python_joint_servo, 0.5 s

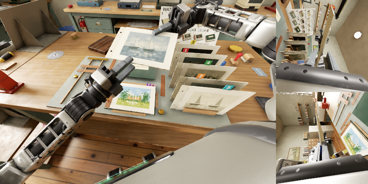R joints 87 62 -87 75 -14 83 -10, 473 -232 271, -8 97 -21, 23 -19 -96, 3. L joints 27 25 -56 121 18 -7 -78, 387 -97 225, 41 -87 26, -23 18 96, 33. Torso joints 426. Base. Head -20 52. Camera 111 -26 432, 58 -21 -79, -34 -94 0
right.servo_j([1.525, 1.090, -1.516, 1.309, -0.240, 1.444, -0.177])
right.gripper.move(0.003)
left.servo_j([0.471, 0.434, -0.971, 2.111, 0.323, -0.120, -1.354])
left.gripper.move(0.033)
torso.move(0.426)
base.move(0.000, 0.000, 0.000)
head.move(-0.350, 0.907)

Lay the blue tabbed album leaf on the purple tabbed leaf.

right.servo_j([1.524, 1.090, -1.515, 1.308, -0.238, 1.445, -0.178])
right.gripper.move(0.000)
left.servo_j([0.493, 0.389, -0.978, 2.079, 0.316, -0.137, -1.354])
